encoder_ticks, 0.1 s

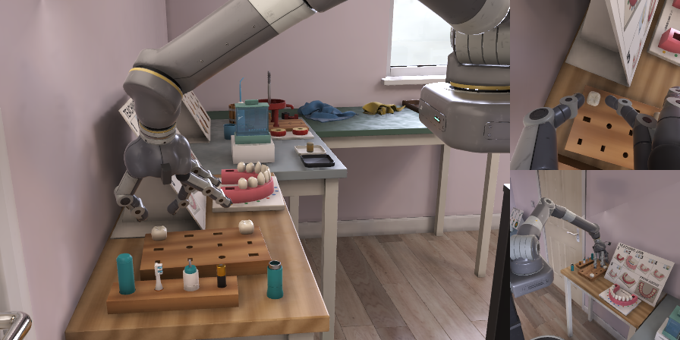R joints -59 69 -57 90 23 53 137, 670 108 89, 17 -41 -90, -89 -46 4, 35, tips 0 -30 176, 30 123 159, 0 28 178, -30 124 157. Torso joints 863. Base. Camera 410 1018 435, 8 -96 -28, -100 -8 -2
1382,2829,1395,3070,2308,2654,3611,35,0,-30,176,30,123,159,0,28,178,-30,124,157,863,0,0,2048

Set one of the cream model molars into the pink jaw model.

1386,2841,1402,3066,2318,2643,3615,36,0,-30,176,30,125,157,0,28,178,-30,124,157,863,0,0,2048
